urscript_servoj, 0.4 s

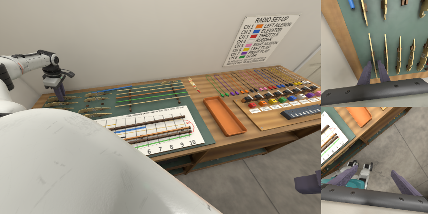R joints 131 60 -98 129 -57 98 -109, 297 -225 269, 0 0 -100, 0 -100 0, 128. L joints 65 89 -88 44 86 -75 -86, 192 839 31, -25 24 -94, -70 -72 0, 24. Torso joints 397. Base. Head 34 49. Camera 135 44 503, 55 37 -75, 56 -83 0
servoj([2.2802, 1.0405, -1.7017, 2.2545, -0.9863, 1.7174, -1.9071]) # right
rq_move(0) # right
servoj([1.1354, 1.5504, -1.5352, 0.7606, 1.4981, -1.3013, -1.5021]) # left
rq_move(208) # left
set_torso([0.397])
set_base([0.000, 0.000, 0.0000])
set_head([0.5979, 0.8492])

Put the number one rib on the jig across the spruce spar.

rq_move(255) # left
set_base([0.000, 0.000, -0.0002])
